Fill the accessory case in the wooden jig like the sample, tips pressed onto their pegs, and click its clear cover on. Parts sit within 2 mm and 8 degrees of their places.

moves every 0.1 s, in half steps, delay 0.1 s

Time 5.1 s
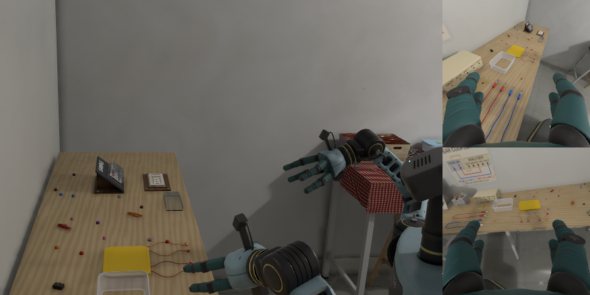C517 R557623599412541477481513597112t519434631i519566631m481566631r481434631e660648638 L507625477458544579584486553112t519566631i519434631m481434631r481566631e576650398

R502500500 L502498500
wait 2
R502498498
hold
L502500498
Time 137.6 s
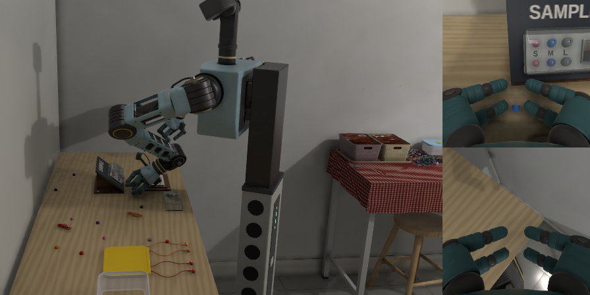C517 R449670839468591528566500575021t519481609i519518609m481518609r481482609e533588845 L422687726422562492490500599022t519519609i519481609m481481609r481519609e425612681

Lt500495500i500505500e500492510
Lt500495500i500505500m500505500r500495500
L500500498t500495500i500505500m500505500r500495500
Lt500495500i500505500
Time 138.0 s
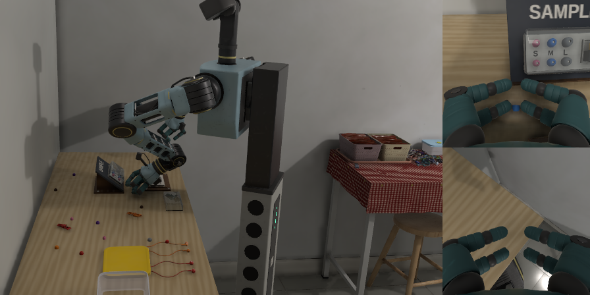C517 R449670839468591528566500575021t519481609i519518609m481518609r481482609e532587845 L422687726422562492490500599009t519512609i519487609m481486609r481513609e425611682

Lt500495500i500505500
Lt500495500i500505500m500499500r500501500
Lt500495500i500505500
Lt500500499i500501499m500502499r500498499
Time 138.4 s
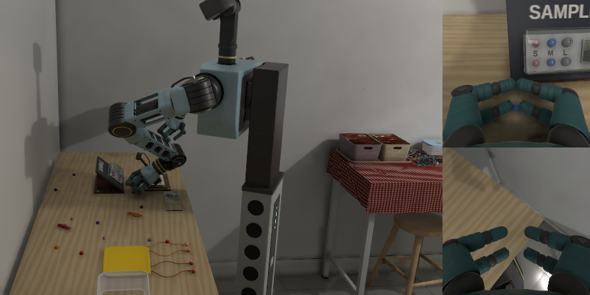C517 R449670839468591528566500575021t519481609i519518609m481518609r481482609e532587845 L422687726422562492490500599000t519507609i519493609m481487609r481512609e425610682

Lt500500498i500501498m500503499r500497499
hold
Lt500498499i500502498m500504499r500496499
Li500502499
hold
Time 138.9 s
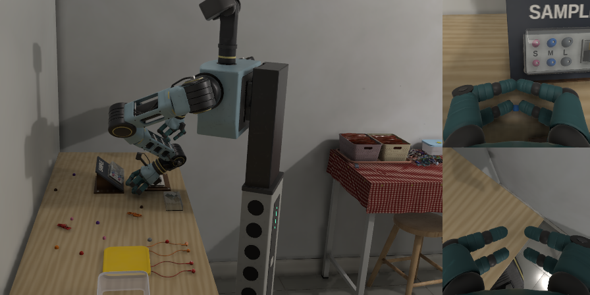C517 R449670839468591528566500575021t519481609i519518609m481518609r481482609e532587845 L422687726422562492490500599000t519506608i519493608m481488609r481511609e425610682

hold
L500498498e499494506
L503496497e497488512
L503494497500504498500e496480511
L503494495499508496500e492474507
L506496493498514489500
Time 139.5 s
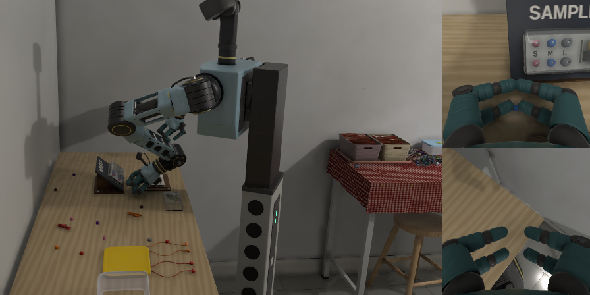C517 R449670839468591528566500575021t519481609i519518609m481518609r481482609e533588845 L422687726422562493490500600000t519506609i519493609m481489609r481511609e425609683

L506500491500520482500
L509502488500526473500
L509504486499530465500e472458439
L510506484497534458500e474456429
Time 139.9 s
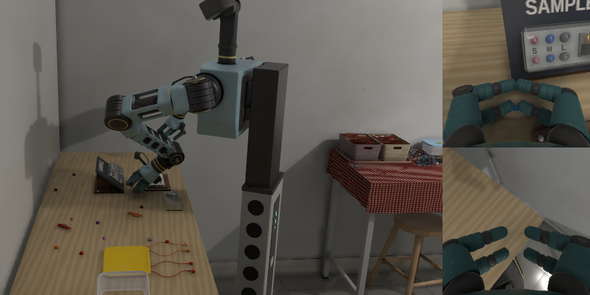C517 R449670839468591528566500575021t519481609i519518609m481518609r481482609e532587845 L423687726427568500501500600000t519506609i519493609m481490609r481510609e422604680

L512508484494538454500e477448427
L514510483490538451500
L514510483487538448500
L516508485483536447500e492460443
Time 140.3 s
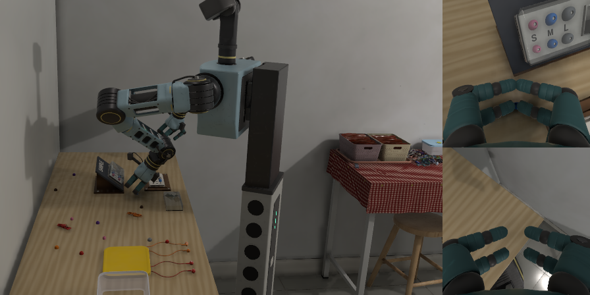C517 R449670839468591528566500575021t519481609i519518609m481518609r481482609e533587845 L425689723447584511521501598000t519506609i519493609m481490608r481509608e418595669

L513508486482534449500e498482444
L513508488482528453500e500500451
L511510488483522457500e502508470
L508510491485516464500e501508484
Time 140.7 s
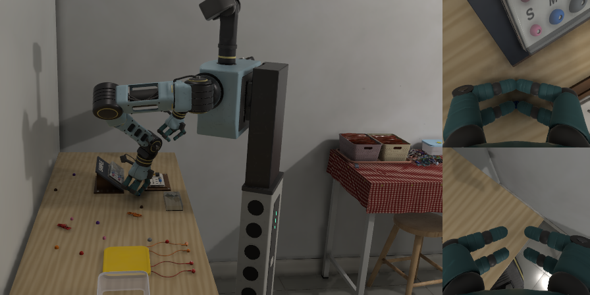C517 R449670839468591528566500575021t519481609i519518609m481518609r481482609e533587845 L428690721476597509540501592000t519506609i519493609m481490608r481509608e418591660

L508508493486510470500
L505508497491506477500
L503506497493502486500
hold
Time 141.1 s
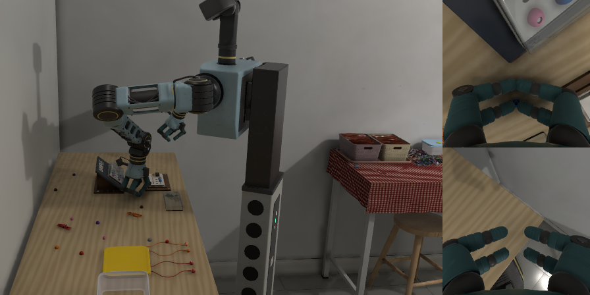C517 R449670839468591528566500575021t519481609i519518609m481518609r481482609e533588845 L430692721495600502547500588000t519506609i519493609m481491608r481509608e418592659

L501504496498500498500
Lt500499499
hold
hold
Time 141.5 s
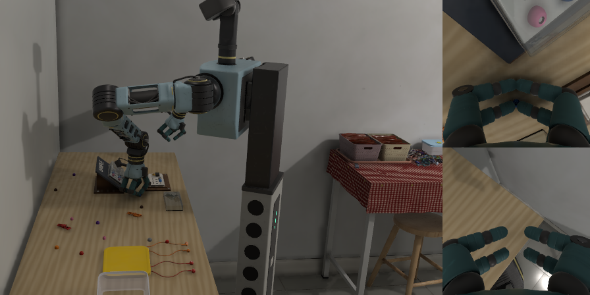C517 R449670839468591528566500575021t519481609i519518609m481518609r481482609e533588845 L430692720498600501547500588000t519506609i519493609m481491608r481509608e418592659

hold
L498502500
L496502499
L494502501
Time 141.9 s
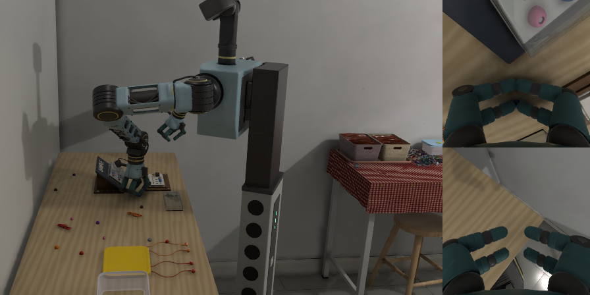C517 R449670839468591528566500575021t519481609i519518609m481518609r481482609e533588845 L430692721499600501547500588000t519506609i519493609m481491608r481509608e418592659

L494504501
L491504502
L491504502
L491504502i500501499
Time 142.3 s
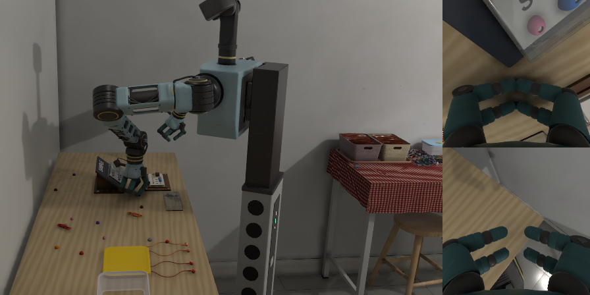C517 R449670839468591528566500575021t519481609i519518609m481518609r481482609e533588845 L429692721499600501548500588000t519506609i519493609m481491608r481509608e418592660

L491504502
L491504502
hold
hold
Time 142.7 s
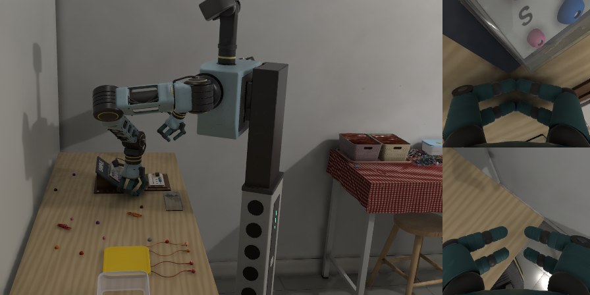C517 R449670839468591528566500575021t519481609i519518609m481518609r481482609e533588845 L427692722499600501548500588000t519506609i519493609m481491608r481509608e418592660

hold
Li500502499
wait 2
L500496498t500501500i500500499m500499500r500501500
L500492498t500506500i500495500m500495501r500505501
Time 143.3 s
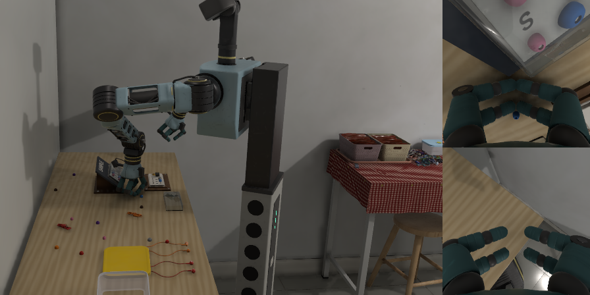C517 R449670839468591528566500575021t519481609i519518609m481518609r481482609e533587845 L427693722498600501547500588000t519506609i519493608m481492608r481508608e418593661

L500492498502500502500t500512500i500489500m500490501r500510501
L502494498t500513500i500487501m500489501r500511501
L503496497t500508501i500491501
L503496497m500496500
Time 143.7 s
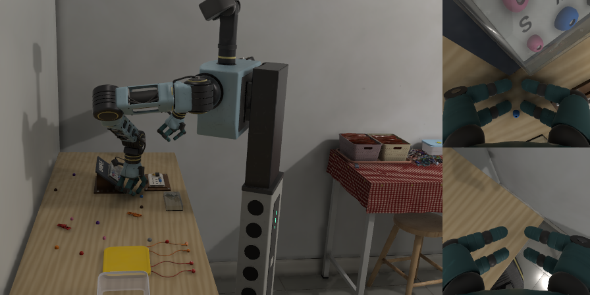C517 R449670839468591528566500575021t519481609i519518609m481518609r481482609e533588845 L426692722497600501547500588016t519516609i519485609m481484609r481516609e418592660

L505498495t500501500
L510498494
L517500489
L521500486
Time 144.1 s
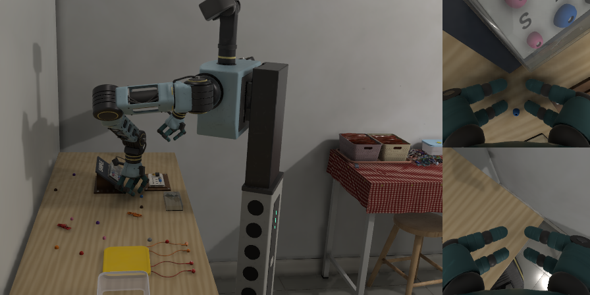C517 R449670839468591528566500575021t519481609i519518609m481518609r481482609e533588845 L427691722497600501547500588024t519520609i519480609m481480609r481520609e418592660

L524502485
L522502484
L515504489
L508506493
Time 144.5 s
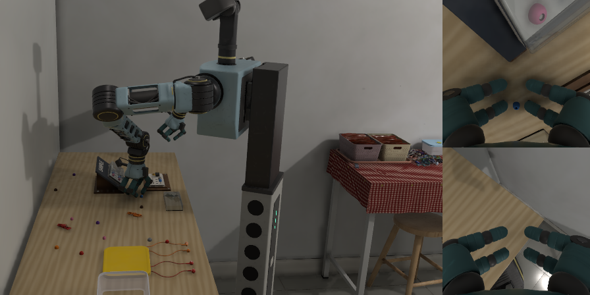C517 R449670839468591528566500575021t519481609i519518609m481518609r481482609e533588845 L431692720497600501547500588024t519520609i519480609m481480609r481520609e418592659

L503506497
hold
hold
hold
